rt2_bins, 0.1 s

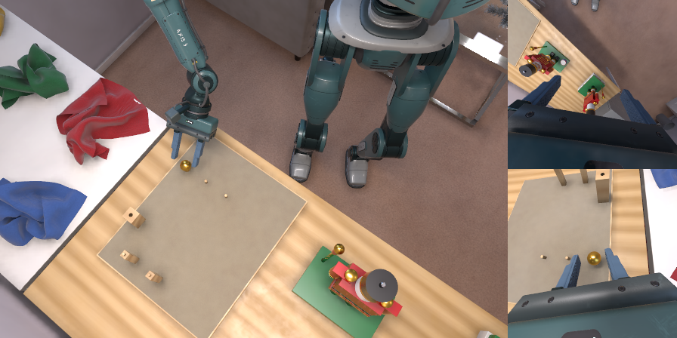R 338 -478 823, 67 -19 -71, -28 -96 0, 46. L 512 205 1315, 0 0 -100, 0 100 0, 110. Base. Camera 686 -264 1767, -34 -4 -94, -11 99 0

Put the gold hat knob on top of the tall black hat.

0 129 127 123 128 128 128 148 128 128 128 128 128 128 0 128 128 128
